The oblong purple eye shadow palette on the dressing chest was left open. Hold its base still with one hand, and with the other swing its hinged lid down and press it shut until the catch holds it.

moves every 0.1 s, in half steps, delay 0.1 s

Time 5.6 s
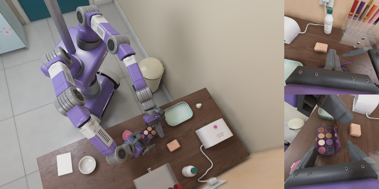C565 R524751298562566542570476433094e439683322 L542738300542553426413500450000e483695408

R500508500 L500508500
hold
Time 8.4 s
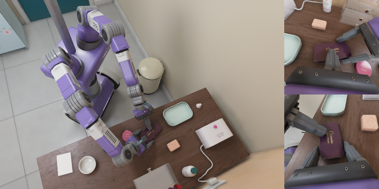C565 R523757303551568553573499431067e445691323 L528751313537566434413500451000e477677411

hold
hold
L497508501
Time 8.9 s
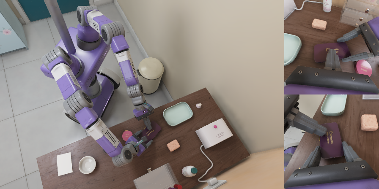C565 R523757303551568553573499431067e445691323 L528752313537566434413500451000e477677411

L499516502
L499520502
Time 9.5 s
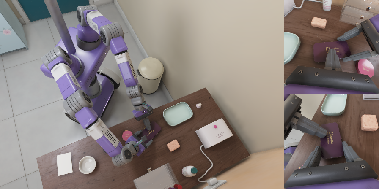C565 R523757303551568553573498431067e445691323 L528753313537564433413500451000e476678410

R500500500502500501510
hold
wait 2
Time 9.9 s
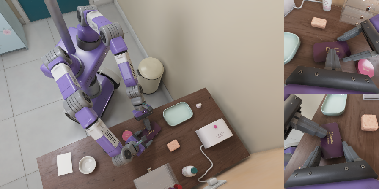C565 R523757303551568553573498431067e445691323 L528753313537564433413500451000e476678410

hold
hold
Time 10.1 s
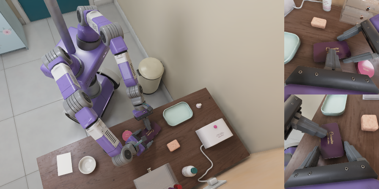C565 R523757303551568553573499431077e445691323 L527753313537564433413500451000e476678410

R500494500500500500516 L498510504
R496476498 L498492504
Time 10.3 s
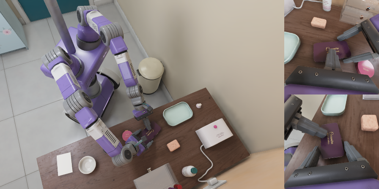C565 R523757303551568553573499431084e445690323 L527753313537564433413500451000e476677410

R487454499 L499464511504500502540
R473436501 L498430523500500500540
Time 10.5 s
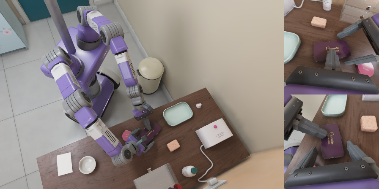C565 R522753303551568553573499431093e443686323 L527752314537566434413500451000e477675412

R460428505 L493418539500500500540
R449430509 L488422549500500500540
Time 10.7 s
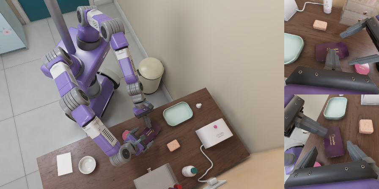C565 R519746303551568553573499431093e439679324 L527743317537565434413500451000e476667416

R448444511 L489438552500500500540
R457462511e459456507 L492456545502500501540
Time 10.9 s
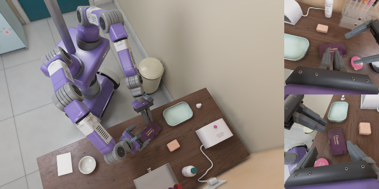C565 R513738304551568553572499431093e434671326 L526735323537565434413500451029e474660422

R472478507 L495476529502500501540
R488492501 L499492513500500500540
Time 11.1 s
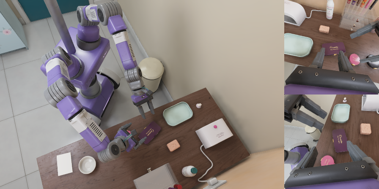C565 R509735305552568553572499431093e431668326 L525731327537566434413500451058e474656425

L499500502500500500529
hold
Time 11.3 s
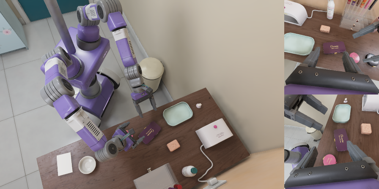C565 R508734306551568553573499431093e431668326 L525731328537565434413500451087e474656425

R500500500
hold
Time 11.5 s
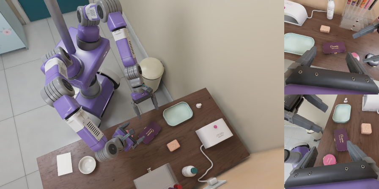C565 R508734305551568553573499431093e431668326 L525730328537566434413500451094e474656425

hold
hold
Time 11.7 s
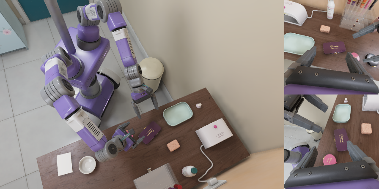C565 R508734306551568553573499431093e431668326 L525730328537566434413500451094e474656425

hold
hold
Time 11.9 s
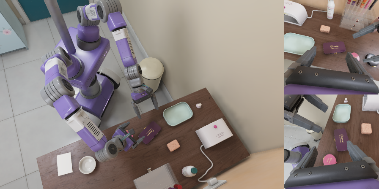C565 R508734305551568553573499431093e431668326 L525730328537566434413500451094e474656425

hold
hold
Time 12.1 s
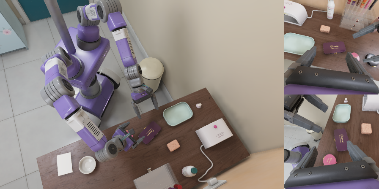C565 R508734305551568553573499431093e431668326 L525730328537566434413500451094e474656425

done
